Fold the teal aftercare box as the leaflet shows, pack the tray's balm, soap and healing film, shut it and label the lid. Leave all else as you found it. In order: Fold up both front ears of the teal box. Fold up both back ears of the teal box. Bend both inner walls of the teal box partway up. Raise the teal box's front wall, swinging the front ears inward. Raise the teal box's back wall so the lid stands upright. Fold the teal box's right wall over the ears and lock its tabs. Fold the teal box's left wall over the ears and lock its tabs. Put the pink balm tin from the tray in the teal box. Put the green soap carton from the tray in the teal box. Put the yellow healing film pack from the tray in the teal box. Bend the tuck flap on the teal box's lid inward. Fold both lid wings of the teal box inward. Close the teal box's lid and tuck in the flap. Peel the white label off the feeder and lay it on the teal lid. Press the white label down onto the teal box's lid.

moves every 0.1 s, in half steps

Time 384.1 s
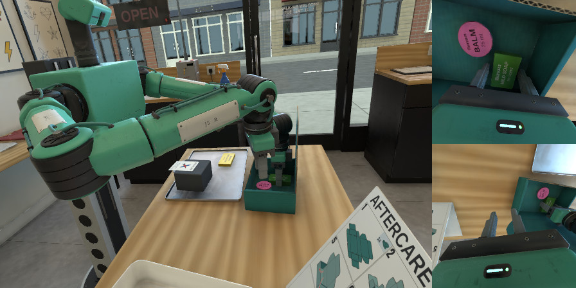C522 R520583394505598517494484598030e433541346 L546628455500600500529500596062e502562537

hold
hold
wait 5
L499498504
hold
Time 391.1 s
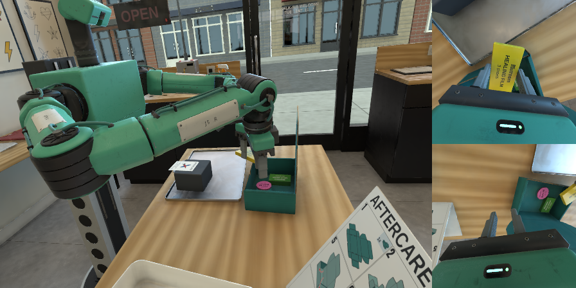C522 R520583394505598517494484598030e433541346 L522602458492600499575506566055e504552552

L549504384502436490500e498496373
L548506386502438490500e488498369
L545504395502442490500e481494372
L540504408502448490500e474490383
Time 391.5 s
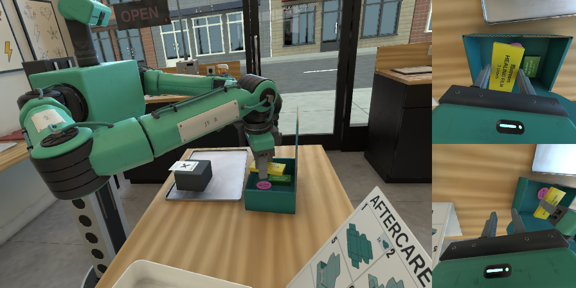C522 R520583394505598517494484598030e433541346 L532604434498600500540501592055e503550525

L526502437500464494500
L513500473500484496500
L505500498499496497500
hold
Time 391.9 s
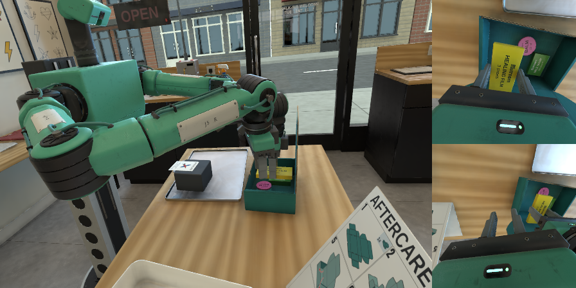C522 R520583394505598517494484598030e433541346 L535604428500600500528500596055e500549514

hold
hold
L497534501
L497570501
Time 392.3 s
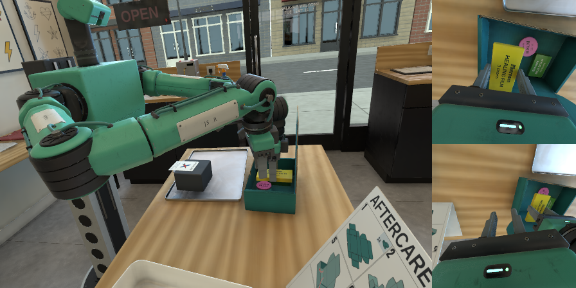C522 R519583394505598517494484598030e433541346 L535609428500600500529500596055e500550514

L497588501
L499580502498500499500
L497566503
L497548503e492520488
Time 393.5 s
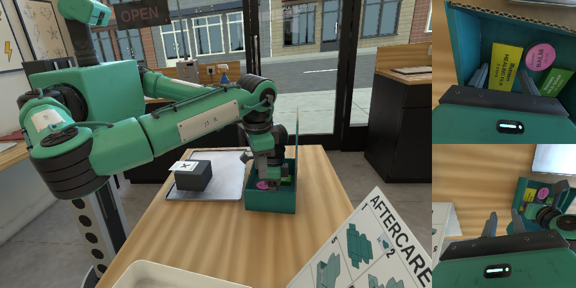C522 R520583394505598517494484598030e433541346 L535628428500600500529500596067e497561513

hold
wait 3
L496496505
hold
L499498504
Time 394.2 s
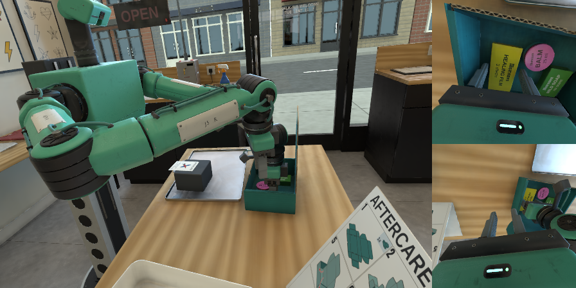C522 R520583394505598517494484598030e433541346 L535628429500600500529500596067e497561513

hold
hold
L497460503
L499422504
L500390506
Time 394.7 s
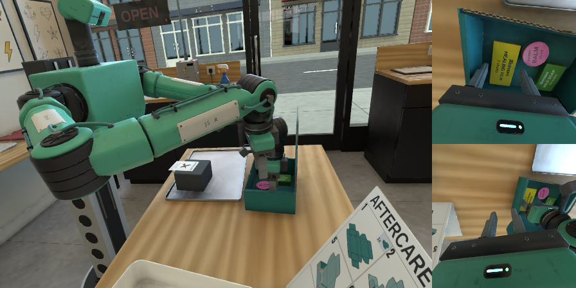C522 R520583394505598517494484598030e433541346 L535623429500600500529500596067e498557514

R500492506 L498386516499500497500e518444520
R510470519497506501500 L503414555496500483500e529456575
R521442536496510500496 L506452595491500469492e532478633
R531420553493514502500 L508484623487500463500
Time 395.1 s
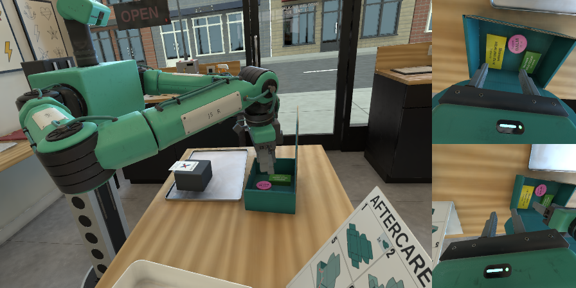C522 R521579396505599516496484599030e436538348 L536603436509600498529499596067e504549531

R535408559491516501494e557448552 L510496630485500460486
R536404561491518501500e560438562 L507504627487500461500
R541410561491518501494e559438570 L506508618489500462490
R553430568491518501500 L504526589492500471500
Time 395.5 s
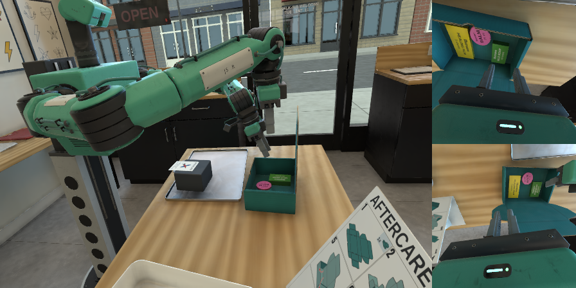C522 R530558410506599508510491599015e448526360 L538603465541590488529500596039e503550564

R568452573491518501495 L502542556494500483495
R580476576491518501500 L500534523
R583490575491518501490 L500512506
R573496567494514500500
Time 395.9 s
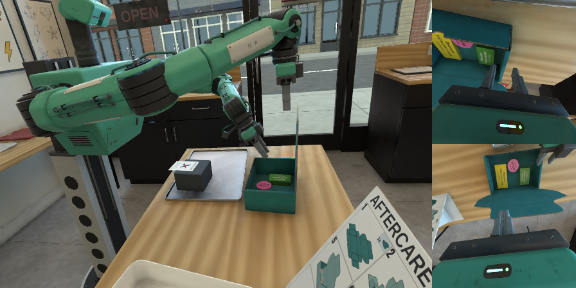C522 R546552426504600501523498597000e462519384 L538609473548587485529500596034e501553572

R558496555494512498500
R533496530
R510498508
hold
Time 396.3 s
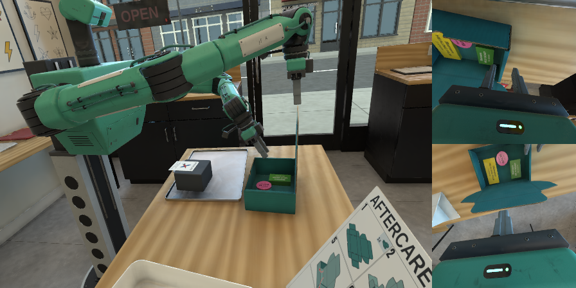C522 R555551434505600498529500596000e468517400 L538609473548587485529500596034e501553572

hold
R496498499500500500500
hold
hold
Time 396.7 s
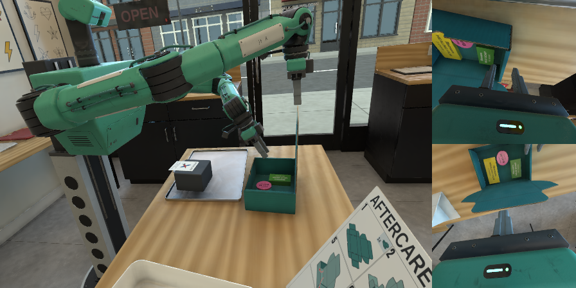C522 R555551434505600498529500596000e468517400 L538609473548587485529500596034e501553572

L498500499
L499500497
hold
hold
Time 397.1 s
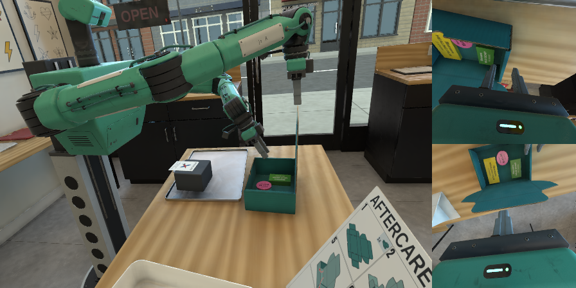C522 R555551434505600498529500596000e468517400 L538609472548587486529500596034e501553572

hold
R496512499 L498524499501498498500
R499526497 L501548498501498498496
R499530497 L499552497
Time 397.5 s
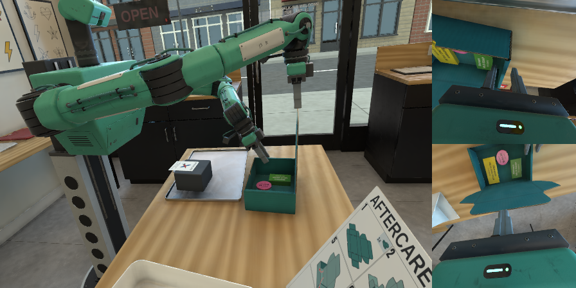C522 R555555434505600498529500596000e468519399 L539616472549586486528500596030e500556571

R496524499500498500500e501510498 L499532497500500500478
R494518500 L496516500
R494512500501500498500
R490508503499500497500
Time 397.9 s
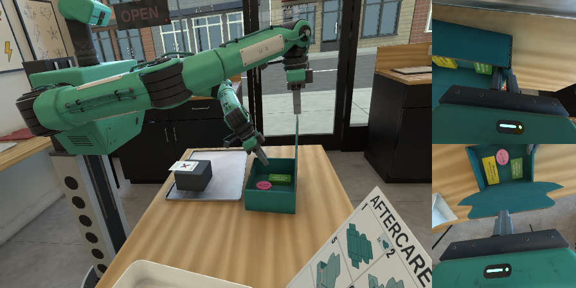C522 R555558434505600499528500596000e467520397 L539619472548586486528500596009e500558571

R483506504498500495500 L498502499500500500497
R467510509497500490500
R453516512497500486500
R440530516496500483500
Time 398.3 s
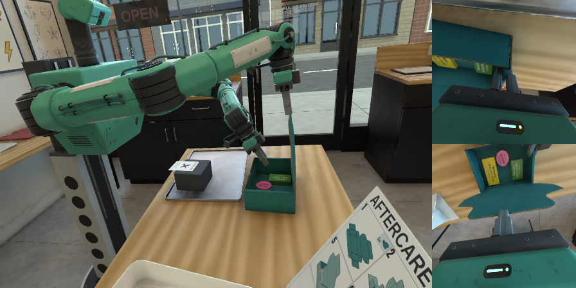C522 R549559436513599496528500596000e464521388 L539619472548586486528500596009e500559571

R433546519494500483500e470524433
R435568518495500485500e476528446
R445586515497500490500
R460586510
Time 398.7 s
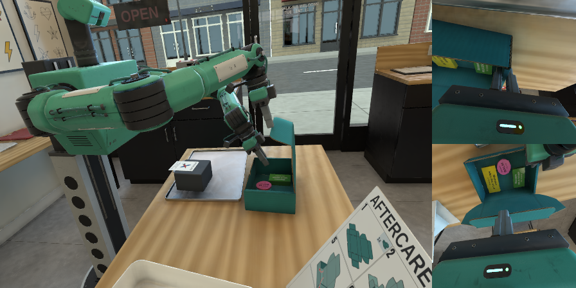C522 R536569439525597493528500596000e459526376 L539619472548586486528500596009e500559571

R472572506
R484560502
R494542500
R498500499
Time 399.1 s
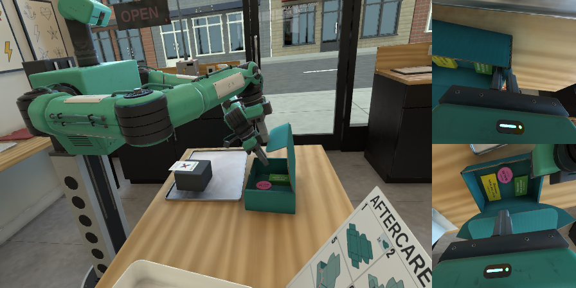C522 R532581440525597493528500596000e458533373 L539619472548586486528500596009e500559571

R501458498e502478505
R516430493e506462513
R530422488e509460521
R533422487500500504500e510464525 L498498499
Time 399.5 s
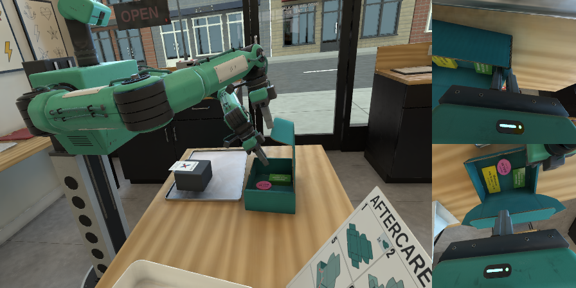C522 R537567439524597493528500596000e459526375 L539619472548586486528500596009e500559571

R525428484502494507500e508468523 L498488499500500500521
R514450465503474503500 L499454502e506474502
R505470442505450498510 L503418503500504500523e507454509
R495488423506434496508 L514404514504530501500
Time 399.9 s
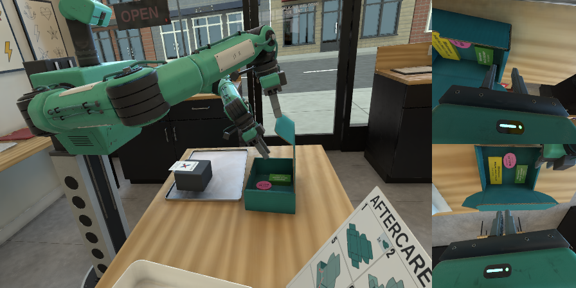C522 R540558430523597502504498600010e457522373 L539608473548587484531500595033e501553572

R491502417507426494507 L529410526505558504500
R493508422505428491500 L542424540507574505500e485440567
R494508427505430491508e465528452 L547436546506580507503e485444554
R495512429505432493500 L550440538506584507500e491462529
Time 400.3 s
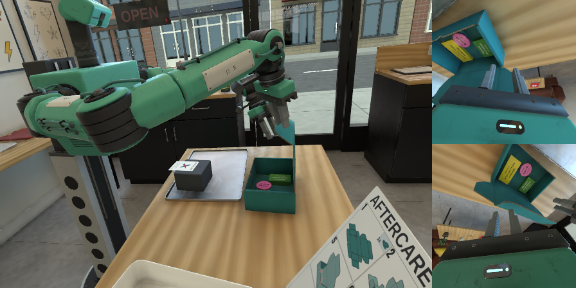C522 R539560413523596518453494588021e448529360 L549592481530589467576498565036e498541585

R496516432505432493500 L551440524507584505500e500484500
R501528436505432493507 L555444508509584505500e514494463
R506538440505430493500 L563442492509588505500
R511550444505430493512 L565444482509588505504
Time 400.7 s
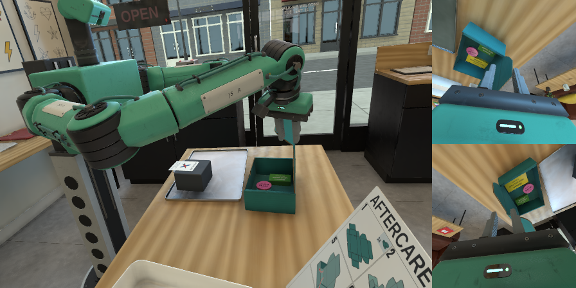C522 R540567400514594532416495554038e444534356 L561580482503592461600501508040e500538579

R512548451505436493500 L560448478507580505500
R509536465503452493500 L544460485505562504500
R501518485501474496500 L520478493502534501500
hold
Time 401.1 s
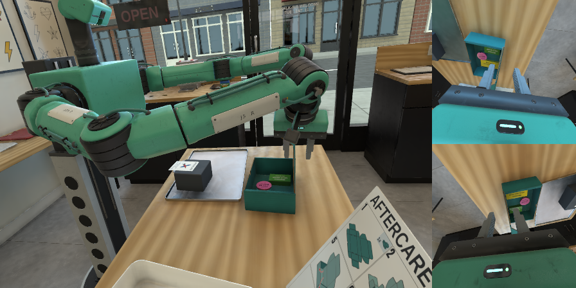C522 R542574394507592538404496528040e447539358 L569574479486593465596504472040e505534558

L496498505
hold
hold
hold
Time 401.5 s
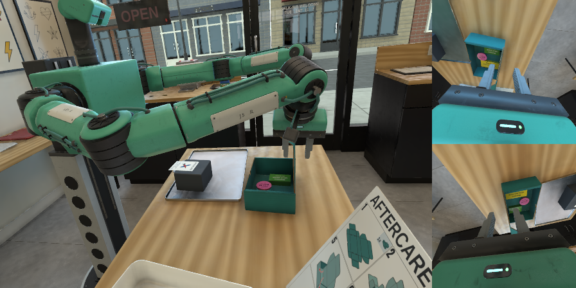C522 R542574394507592537404496528040e447539358 L569573480487593465596503472040e505534558

L496500499
hold
hold
hold
R486498503497500492500 L484502502499500491500e495500524
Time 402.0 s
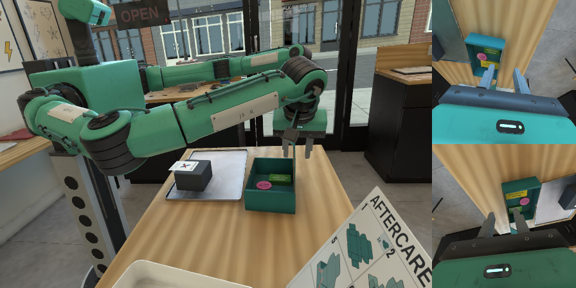C522 R542573394507593537404496528040e447539358 L569574479487593465596503472040e505534558

R476502508493500484500 L471508504495500485500e495506547
R481524516496500488500 L472528496496500488500e497516531
R497550525498500493494 L484550481498500495494
R510564525e512528513 L495564474
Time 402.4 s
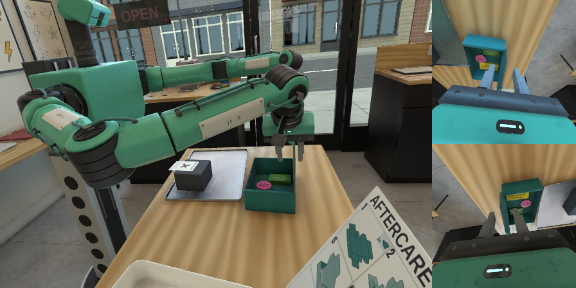C522 R539579397515593534404505528034e442543354 L564579478494593463596495472034e504537565

R511558521500500500476e515522517 L498558478499500502475
R503532514e514516514 L494534487
R497512507e508506507 L493510495
Re508504507
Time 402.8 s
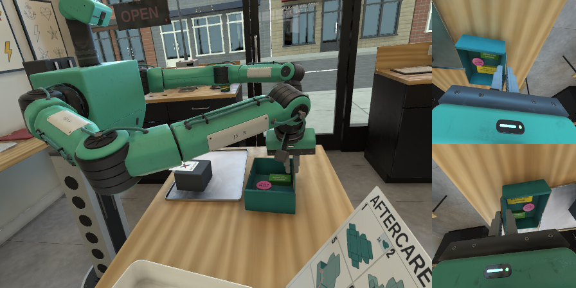C522 R541587400515593534404505528010e443546355 L564588474493593463596496472008e504541563

hold
hold
hold
hold
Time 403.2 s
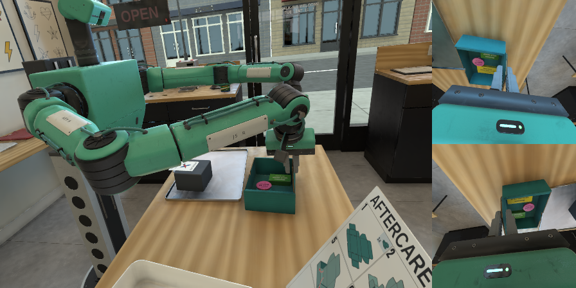C522 R541587400515593534404505528010e443547355 L564588474493593463596496472008e504540563

hold
R497496503 L497496503
L497494503
R497496501
hold
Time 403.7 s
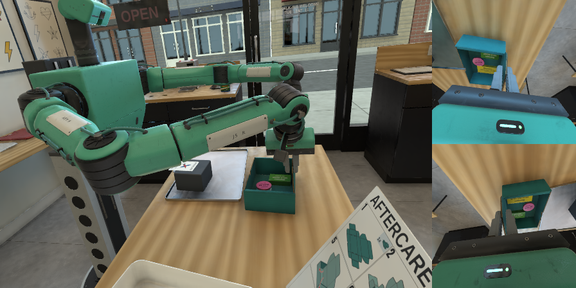C522 R541587400515593534404505528010e443546355 L564588475494593463596496472008e504540563

hold
hold
R497498501500500500497 L497498501500500500497
hold
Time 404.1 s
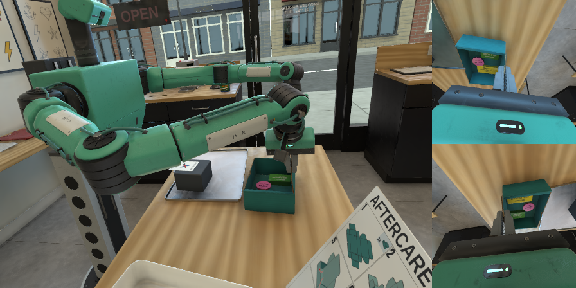C522 R541587400515593534404505528004e443546355 L564588475494593463596496472003e504540563

R497498501500500500497 L497498501500500500497
hold
R495498502500508500500 L495498502500494500500
R487498506502524501500 L486500503500476500505
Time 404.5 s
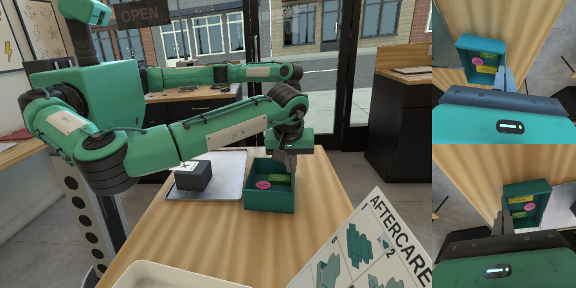C522 R541587400516593534405505530002e443547355 L564588475494593463596495474002e504540564

R479498509503544499500 L477500504498454499500
R473500515503564499505e468500471 L469500503497436501500
R472500522504578500500e471494474 L464500499497424501500
R475500527504586500500 L462500492497416503500
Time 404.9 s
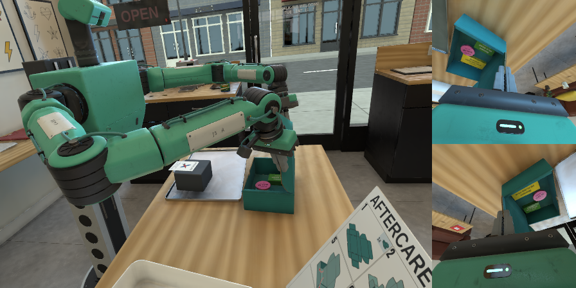C522 R536587403532592524432505573002e436546348 L558588475514592463597495525002e502539574

R477500532504588500500 L465500486495412502500
R482500536504588500500 L467500481495410502500e506478485
R488500536504588500500 L469500475495412502500e512482464
R496498537504588500500 L474500473497414503500e514488447
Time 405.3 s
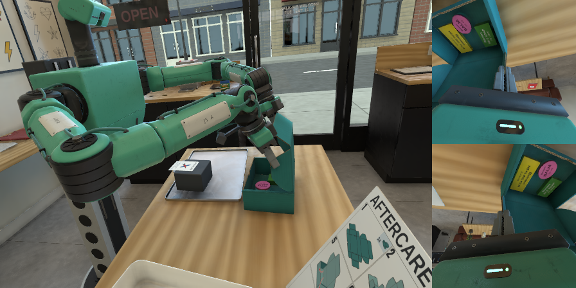C522 R532588410542591502491502600002e437545349 L551588471534591476561498579003e502535573

R499500536505580498500 L478500472496420500500e515496439
R498502533503566493500e529500526 L480502475493432495500e510500446
R490508526500548483500e523512524 L476508484491452484500
R476518519493526467500 L469518497486474469500
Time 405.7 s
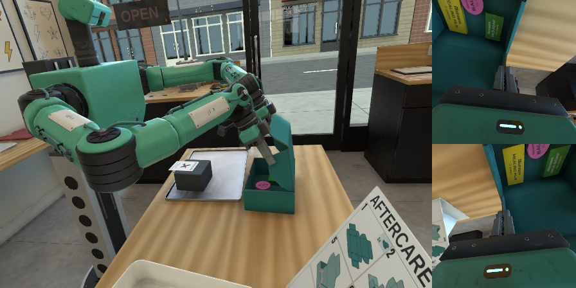C522 R531589416548586483534499594002e444546355 L547590466549586489522501598002e504535564

R465530514488510454500 L461530506484490453500
R459540512483500444500 L459540512483500444500
R462544511481496443500 L461544513484504440500
R469544509482496448500e474556494 L470544512487506446500e493560512
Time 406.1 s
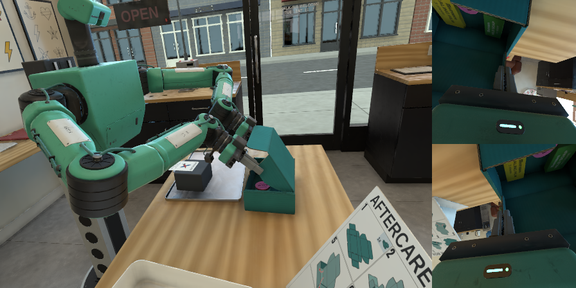C522 R523597419577558475534497594002e437556351 L539598469579558480522503597003e503544569

R478534507486496458500e483544500 L478536507489504457500e493550502
R490518505492498477500 L489518502493502478500
hold
L498500499
hold
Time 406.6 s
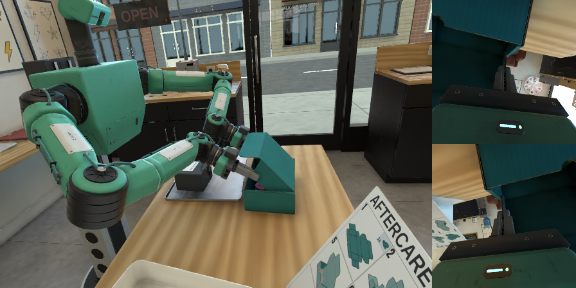C522 R521601419585545473532496595002e435562351 L538602469586545477524504597002e502551570

R499496502500500500490 L498498499500502500490
hold
R489488502497498501512
R459472506495492502500
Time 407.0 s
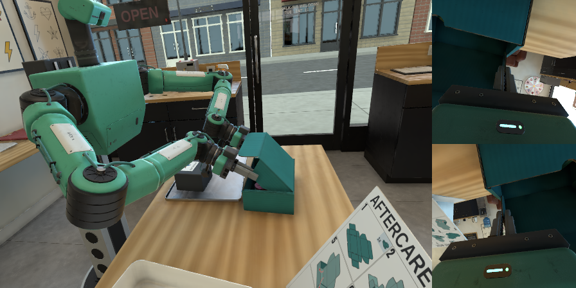C522 R520600419585545473531498595014e434562351 L537602469586545476525504597002e502551570

R441448497495490502511
R450424463e457450456
R476420452496490509500 L499498502500498500500
R504442478496466528500
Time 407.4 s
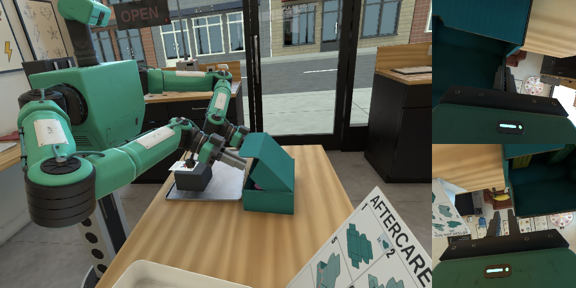C522 R512586413584549479522502597016e426552342 L537602469586545477524503597002e502551570

R524468516493444547513
R534480541494432555500
R537484553495430558515
R539486560496430556500
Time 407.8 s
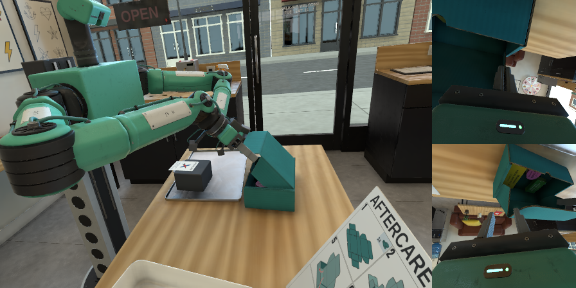C522 R518583418564576507480508598041e426536340 L539601471586545478522505597003e501551572

R539486571497428557518
R537488555495428558500
R531482548496428556515
R529480548496428556500
